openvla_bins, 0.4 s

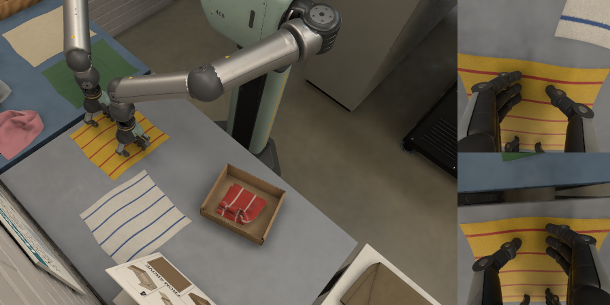R -477 -125 1399, -9 51 86, 67 -61 43, 40, tips 0 -30 145, 23 28 146, 0 28 146, -23 28 146. L -347 -15 1346, -8 51 86, -66 62 -43, 40, tips 0 29 145, 23 -28 147, 0 -28 147, -23 -28 147. Base. Camera 1202, 8 -50 -86

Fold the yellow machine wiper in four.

128 130 132 128 128 128 81 128 128 128 128 128 128 128 128 128 128 128 128 128 130 131 128 128 128 81 128 128 128 128 128 128 128 128 128 128 127 128 128 128 128
